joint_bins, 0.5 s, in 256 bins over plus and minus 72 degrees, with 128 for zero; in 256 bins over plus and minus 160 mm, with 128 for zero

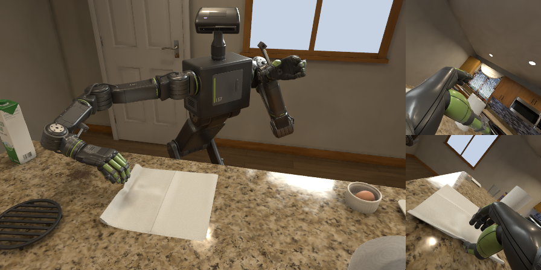R joints 86 101 -88 66 153 -82 -89, 340 -583 1013, 29 30 -91, 61 68 42, 37, tips 15 21 124, 21 72 125, 4 72 126, -12 73 121, -28 75 110. L joints 49 -7 -35 128 -12 -68 97, 457 -68 1303, 51 -85 9, -76 -50 -42, 96, tips 15 12 123, 21 -106 124, 4 -106 125, -13 -107 122, -28 -104 102. Torso joints 396. Camera 1075 -725 1551, -75 45 -49, 52 85 -1

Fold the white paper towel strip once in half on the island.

127 140 157 159 91 132 154 97 128 128 128 128 128 128 128 128 128 128 128 128 128 128 128 128 128 128 128 128 128 128 255 128 128 128 128 128 128 128 128 128 128 128 128 128 128 128 128
